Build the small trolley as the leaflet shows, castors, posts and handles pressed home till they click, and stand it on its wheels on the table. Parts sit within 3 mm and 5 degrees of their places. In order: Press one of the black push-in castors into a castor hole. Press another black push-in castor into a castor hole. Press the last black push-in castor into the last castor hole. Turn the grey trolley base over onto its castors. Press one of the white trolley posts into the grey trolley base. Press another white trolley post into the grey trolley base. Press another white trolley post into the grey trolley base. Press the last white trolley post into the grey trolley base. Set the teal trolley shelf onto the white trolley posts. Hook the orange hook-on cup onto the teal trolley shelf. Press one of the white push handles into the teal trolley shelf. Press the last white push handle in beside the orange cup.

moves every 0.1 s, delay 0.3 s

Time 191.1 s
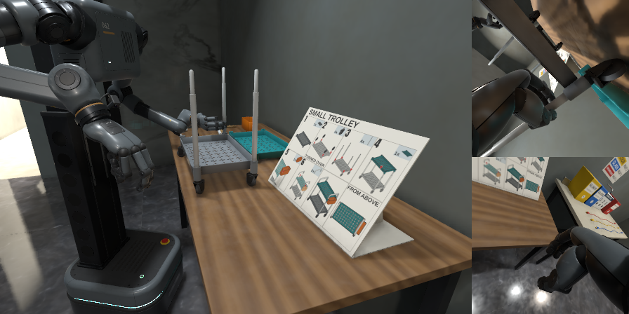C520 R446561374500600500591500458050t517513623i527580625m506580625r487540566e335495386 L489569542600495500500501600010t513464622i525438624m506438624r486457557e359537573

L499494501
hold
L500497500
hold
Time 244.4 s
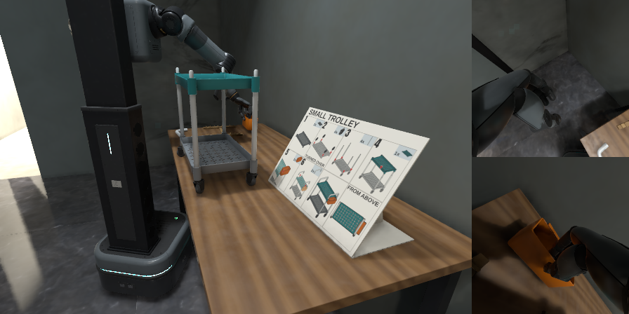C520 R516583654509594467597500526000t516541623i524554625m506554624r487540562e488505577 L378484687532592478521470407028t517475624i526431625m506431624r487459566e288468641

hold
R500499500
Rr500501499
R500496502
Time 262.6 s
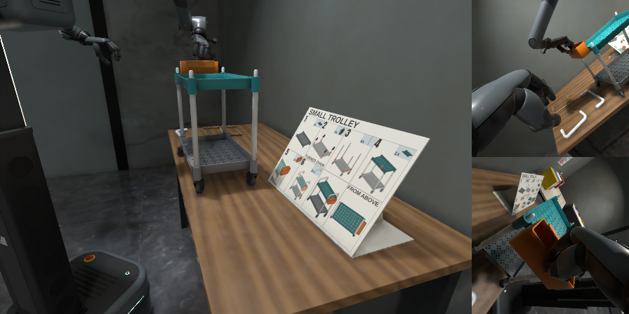C520 R460505553472593477540490409000t517541623i524554625m506553624r486543556e443428506 L353499579542590506410543488028t517475624i526431625m506431624r487459566e236452527

Rt504531484i498478488m500483489
R500500499
R500502496
R501504493500499500500
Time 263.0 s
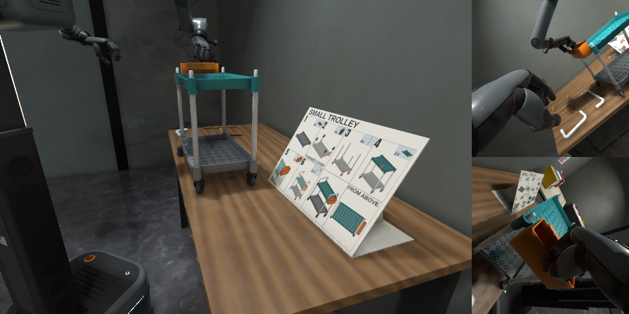C520 R460506551472593478540490409000t517541623i524554625m506553624r486543556e443426506 L353499579542590506410543488028t517475624i526431625m506431624r487459566e236452527

R501504491501498499500
R500505492501498499500
R500506495
R500507498
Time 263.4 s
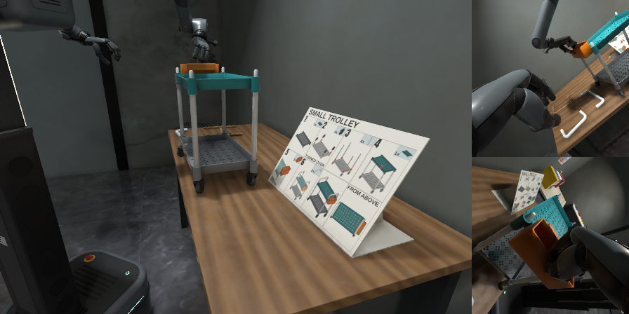C520 R460507549472593477540490409000t517540623i524553625m506553624r486543556e444425505 L353499579542590506410543488028t517475624i526431625m506431624r487459566e236452527

R500508500
R500509500
R500508499
R500507499500499500500
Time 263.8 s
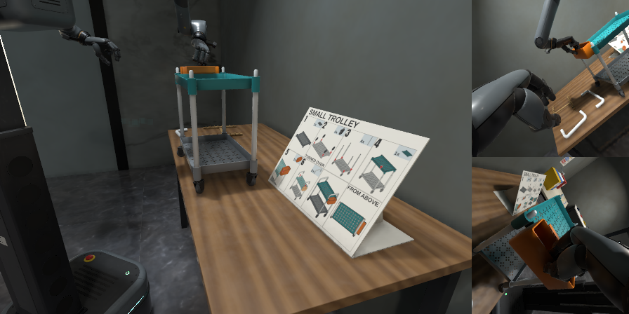C520 R460510548473594478542491410000t517540623i524553624m506552624r486543556e446425503 L353499579542590506410543488028t517475624i526431625m506431624r487459566e236452527

R500505500
hold
hold
hold
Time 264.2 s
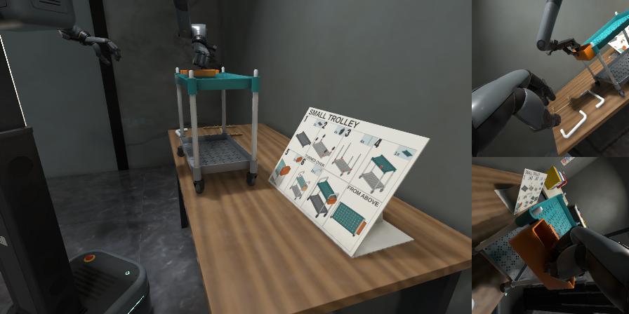C520 R460513548473594477542490410000t517540623i524553624m506552624r486543556e445428504 L353499579542590506410543488028t517475624i526431625m506431624r487459566e236452527

R500501500
R500504501500499499500
R500505502501499499500
R499505502501499499500
hold
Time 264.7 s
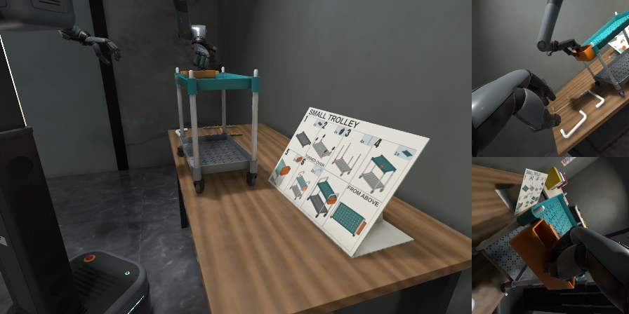C520 R460514548473594477543490410000t517540623i524553624m506553624r486543556e445428504 L353499579542590506410543488028t517475624i526431625m506431624r487459566e236452527

R499501501
hold
Rt506532484m500484491
Rt504525489i499483492m500488493
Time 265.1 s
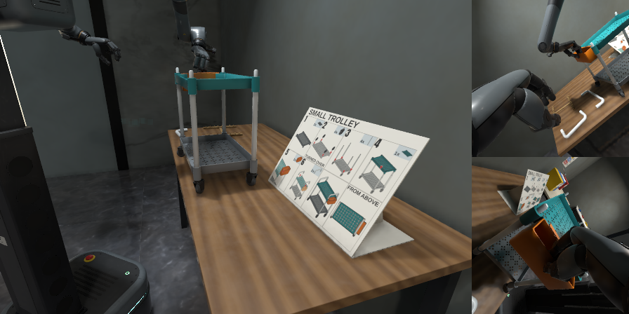C520 R460516548475594478543491410000t517540623i524554625m506553624r486543556e445429505 L353499579542590506410543488028t517475624i526431625m506431624r487459566e236452527

Rt501509497i500494498m500496498
Rt500499500i500501500m500501500
Rt500499500i500501500
Rt500498500i500501500m500501500
Rt500498499i500501499m500502499
Rt500494500i500505499m500505499r500499502
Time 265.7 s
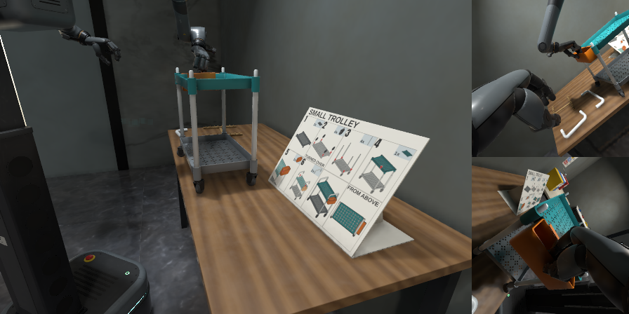C520 R460516548475594478543491410000t517539623i524556625m506554625r486543556e444430505 L353499579542590506410543488028t517475624i526431625m506431624r487459566e236452527

Rt500490500i501512499m500511499r500499505
Ri501509500m500509501r500499505
Ri500505500r500499505
R500498500t500497500m500503500r500499505
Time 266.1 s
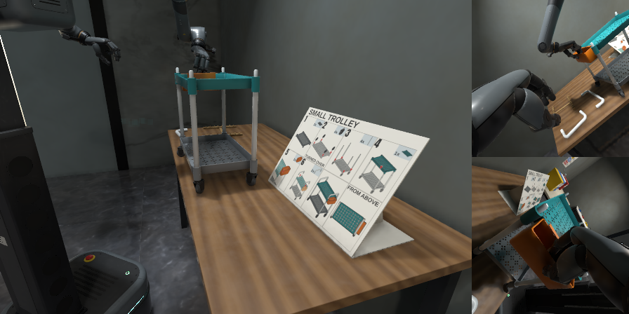C520 R460516549475594478544491410008t517535623i525560624m506558624r487542557e444430505 L353499579542590506410543488028t517475624i526431625m506431624r487459566e236452527

R501488500m500502500r500499505
R502476501t500498500i500501500m500502500
R503471502
R501470500e501480496
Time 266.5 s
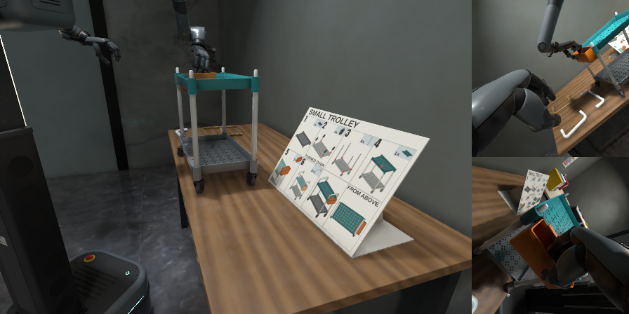C520 R460515549475594478544491410023t517527623i525567624m506567624r487541564e444429505 L353499579542590506410543488028t517475624i526431625m506431624r487459566e236452527

R493468494e502472494
R485466488e502463489
R479465483e503461484
R476466480e504465481
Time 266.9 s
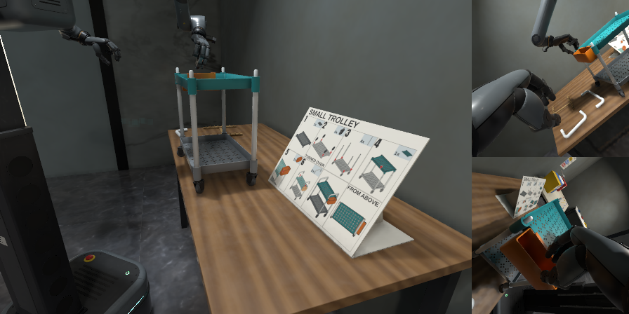C520 R461503549475594478544491410026t517526623i525568624m506568624r487541566e446422503 L353499579542590506410543488028t517475624i526431625m506431624r487459566e236452527

R474467478499501500500
R476470480
R486481488
R495493496
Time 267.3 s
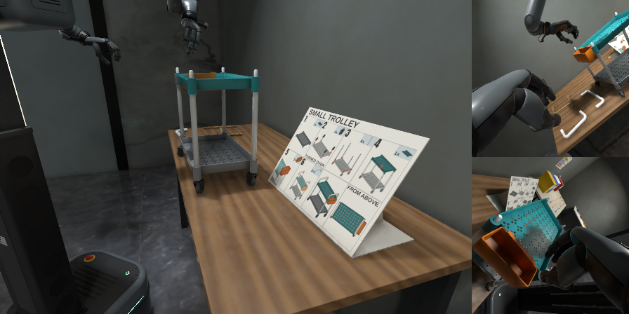C520 R453490543475594478544491410026t517526623i525568624m506568624r487541567e447406496 L353499579542590506410543488028t517475624i526431625m506431624r487459566e236452527

hold
hold
hold
hold
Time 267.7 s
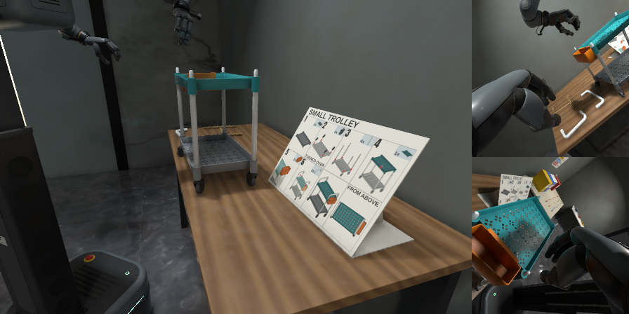C520 R446481537475594478543490410026t517526623i525568624m506568624r487541567e448399491 L353499579542590506410543488028t517475624i526431625m506431624r487459566e236452527

B504500500
B515500500
B529500501
B542500501
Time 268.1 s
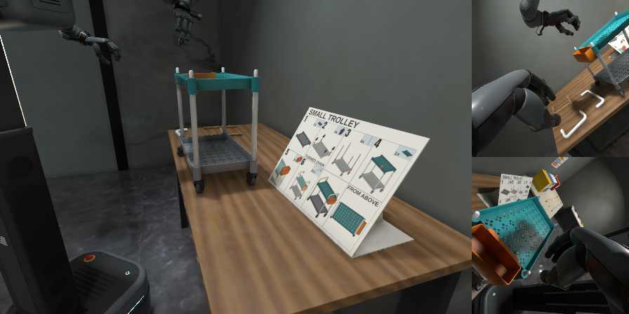C520 R446481537475594478543490410026t517526623i525568624m506568624r487541567e448399491 L353499579542590506410543488028t517475624i526431625m506431624r487459566e236452527

B548500501
B550500500
B544500501
B534500501
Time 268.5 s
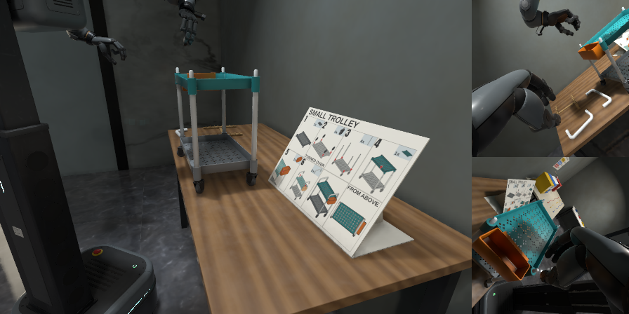C520 R451481549475594478543491410026t517526623i525568624m506568624r487541567e453399501 L357498591542590506410543488028t517475624i526431625m506431624r487459566e240452537

B519500500
B506500498
B499500493
B499500484
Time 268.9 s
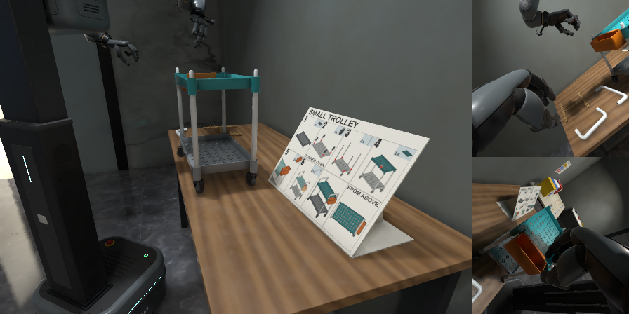C520 R458482568475594477543490410026t517526623i525568624m506568624r487541567e460399519 L365500609542591505410542487028t517475624i526431625m506431624r487459566e247452555

B500500474
R503502502 L503501503 B500500465
R504502502 B500500458
L502500500500501500500 B500500452
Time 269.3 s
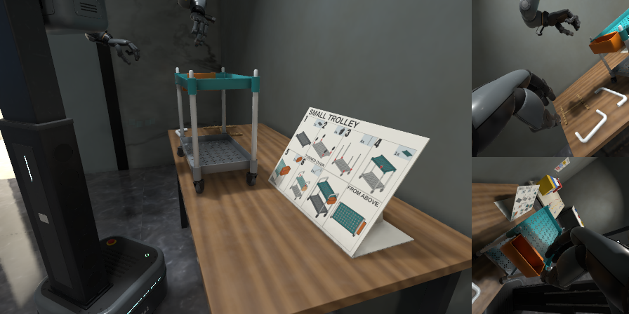C520 R459481564475594478542490410026t517526623i525568624m506568624r487541567e461399518 L366498607543590505410543490028t517475624i526431625m506431624r487459566e249452558

R500499497 L500499497 B500500445
B500500439
L500499498 B500500433
B500500429
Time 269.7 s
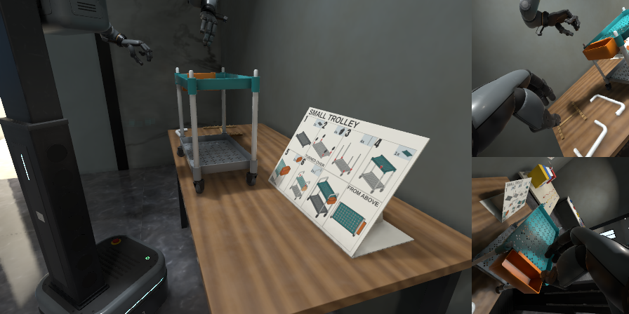C520 R469482551472594481530490405026t517526623i525568624m506568624r487541567e465399505 L383499606543590499410543501028t517475624i526431625m506431624r487459566e260452570

R502501500 B500500425
R501500499 L501500500 B500500421
B500500418
R499499498 B500500416
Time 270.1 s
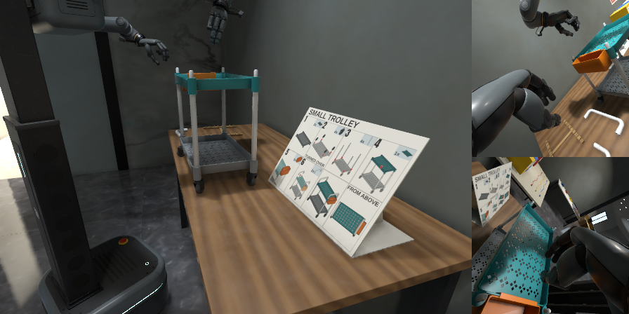C520 R482481523469594488508490401026t517526623i525568624m506568624r487541567e468399482 L410499595542590490412543521028t517475624i526431625m506431624r487459566e280452586

B500500417
L500500499 B500500416
L500500500 B500500417
B500500419
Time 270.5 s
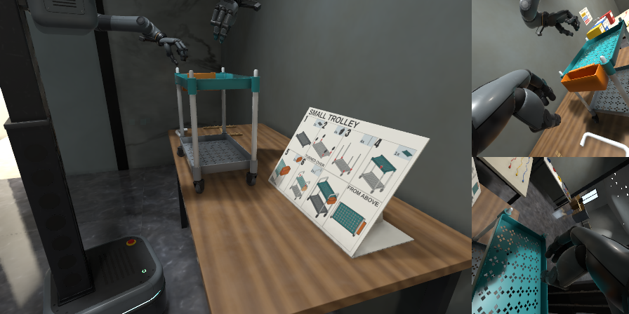C520 R489481489466594496484490402026t517526623i525568624m506568624r487541567e466399454 L437499577538590480420543542028t517475624i526431625m506431624r487459566e308453600

B500500421
B500500426
B500500430
B500500435
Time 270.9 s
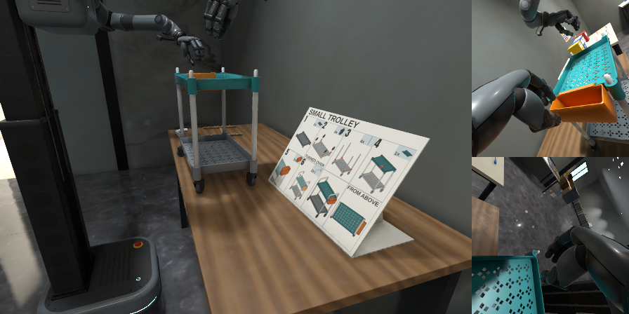C520 R489481459466594503463490407026t517526623i525568624m506568624r487541567e456399426 L456499556533590472431543558028t517475624i526431625m506431624r487459566e339453607

L499500501 B500500441
R500500501 B500500448
B500500456
B500500463
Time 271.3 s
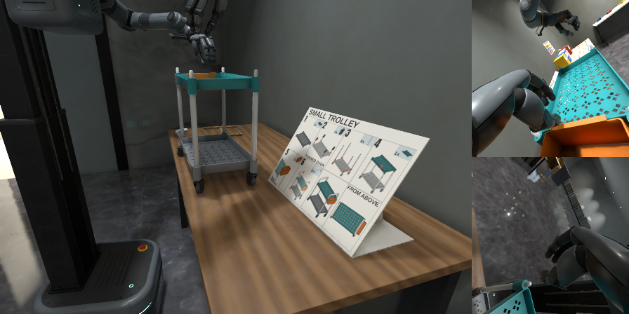C520 R480481428468594511443490419026t517526623i525568624m506568624r487541567e443399405 L471499530525590466446543573028t517475624i526431625m506431624r487459566e367453607

R500499502 B500500471
L499500502 B500500479
B500500488
R500500502
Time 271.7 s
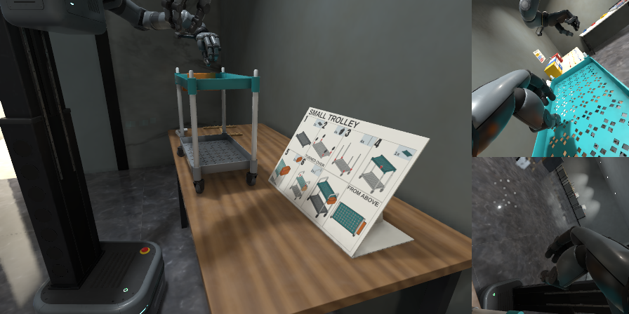C520 R473482412470594515433490427026t517526623i525568624m506568624r487541567e432399393 L477499514521590463456543579028t517475624i526431625m506431624r487459566e384453603

L500500501
hold
hold
hold
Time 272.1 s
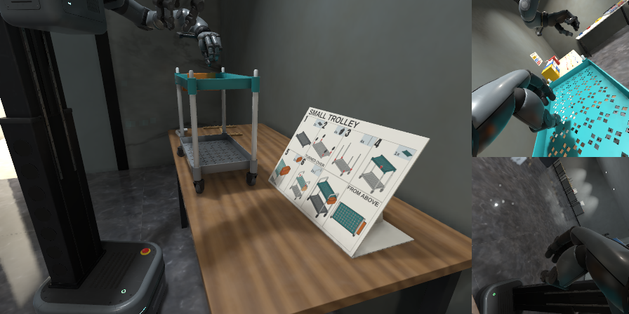C520 R471481408470594516430490429026t517526623i525568624m506568624r487541567e428399390 L478499510520590462459543580028t517475624i526431625m506431624r487459566e390452602

L502499502500499500500
L515494514502495497500t500502500i500499500m500498500
L529489527505491495500t500503500i500498500m500497500
L536486532506490494500i500497500
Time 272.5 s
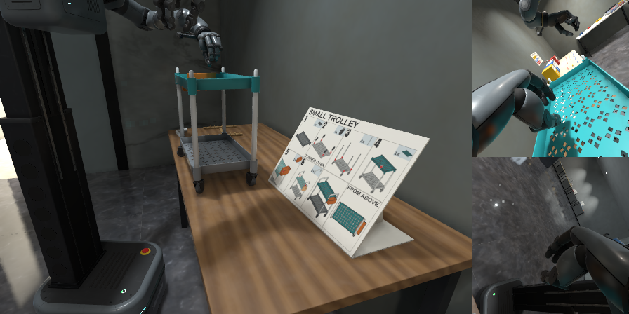C520 R471481409470594516431490429026t517526623i525568624m506568624r487541567e428399390 L478499511520590462458543580028t517475624i526431625m506431624r487459566e389452602

L537486533505489493500t500502500m500498500
L537487534506489493500t500502500i500498500m500498500
L535488533506489494500
L534490535505488494500
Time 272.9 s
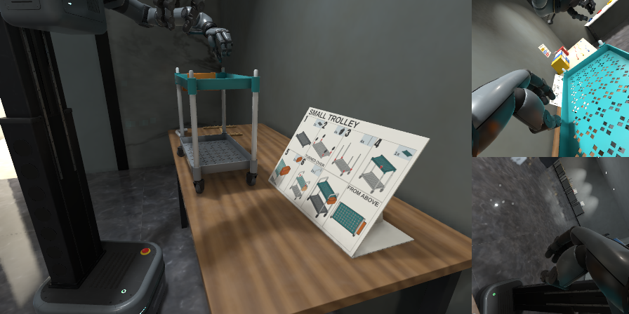C520 R471481409470594516431490429026t517526623i525568624m506568624r487541567e428399390 L491494522531591471451541577033t517478624i526428625m506429624r487459566e390449602

L532494539504486494500
L527501542503485496500
L523507546502484497500
L516513547501483498500
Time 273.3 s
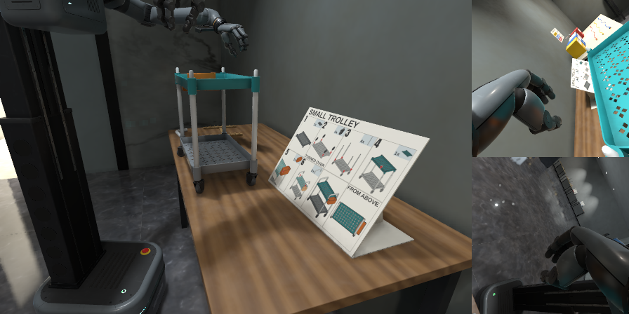C520 R471481409470594516431490429026t517526623i525568624m506568624r487541567e428399390 L507489538542589484442540571036t517479624i526427625m506427624r487459566e392448602

L510518547500483499500
L503525546499484500500
L496530542498485502500
L487534537497486503500
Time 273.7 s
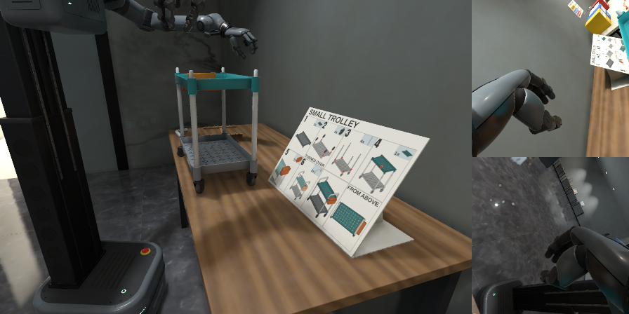C520 R471481409470594516431490429026t517526623i525568624m506568624r487541567e428399390 L516493557548588497428541556036t517479624i526427625m506427624r487459566e391454601

L481536532497487503500
L477539529497488504500
L476538526497489504500
L474539525497490505500
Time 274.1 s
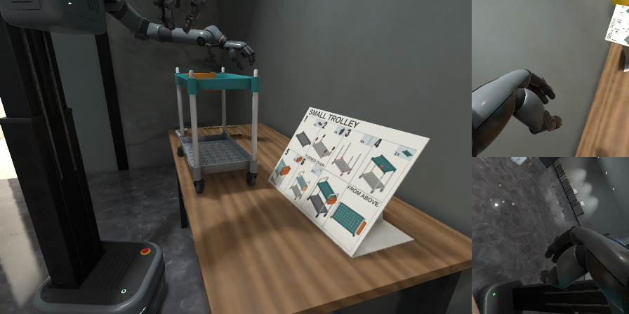C520 R471481409470594516431490429026t517526623i525568624m506568624r487541567e428399390 L513506575545589503416540537036t517479624i526427625m506427624r487459566e385464599

L472538524497490505500
L470535522497490505500
L468535521498490505500
L465533520498491505500
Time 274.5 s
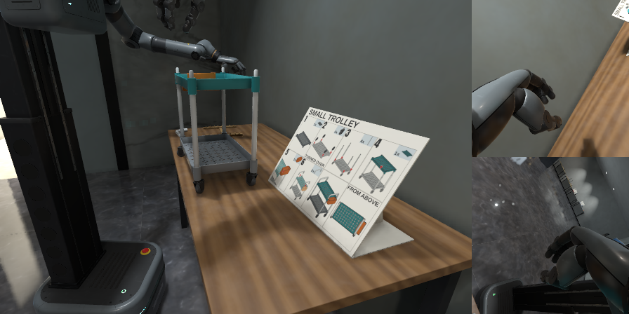C520 R471481409470594516431490429026t517526623i525568624m506568624r487541567e428399390 L502523587538592505409536521036t517479624i526427625m506427624r487459566e374473596

L462531518497491505500
L461529516498491504500
L459529514498491504500
L457526513498492505500
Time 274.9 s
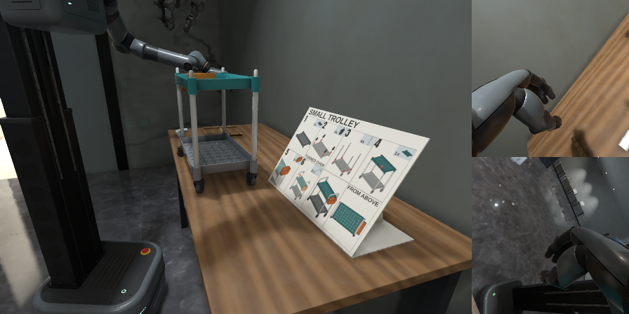C520 R471481409470594516431490429026t517526623i525568624m506568624r487541567e428399390 L488538596530595506405530506036t517479624i526427625m506427624r487459566e364479592

L456525513498492505500
L456525512498492505500
L455525512498492505500
L456524511498492505500
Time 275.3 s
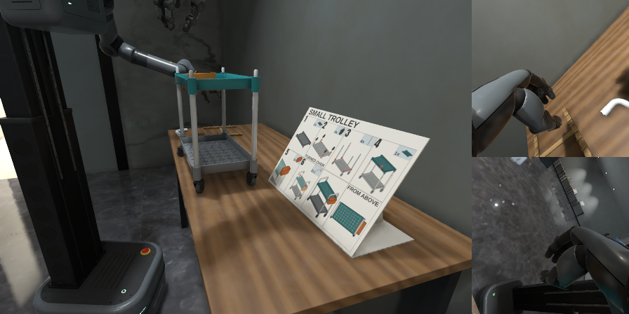C520 R471481409470594516431490429026t517526623i525568624m506568624r487541567e428399390 L470550602523597506403523493036t517479624i526427625m506427624r487459566e351482587

L455525512498492505500
L455525512498492505500
L455525512498492505500
L456524512498492505500
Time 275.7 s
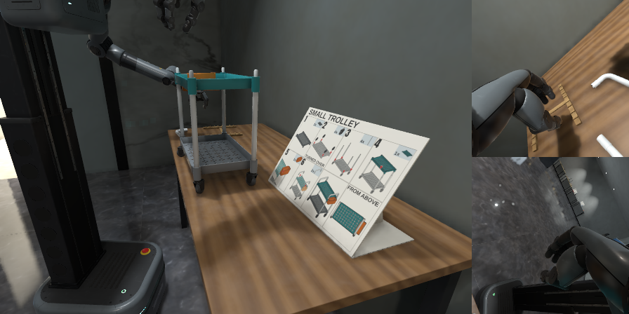C520 R471481409470594516431490429026t517526623i525568624m506568624r487541567e428399390 L453560606516599505403517482036t517479624i526427625m506427624r487459566e340482581

L455525512498492505500
L455525511498492505500
L458523511499492504500
L475514507
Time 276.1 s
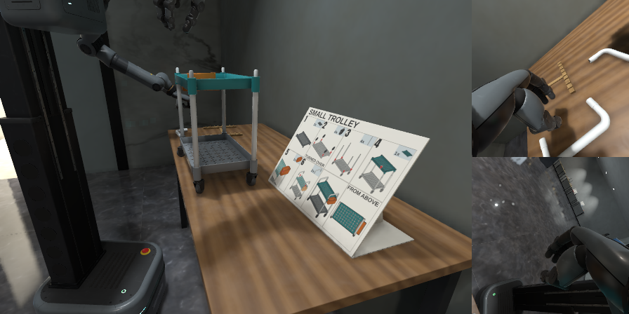C520 R471481409470594516431490429026t517526623i525568624m506568624r487541567e428399390 L431572612508600503406508468036t517479624i526427625m506427624r487459566e332482576

L491505502500499501500
L500500500
hold
hold
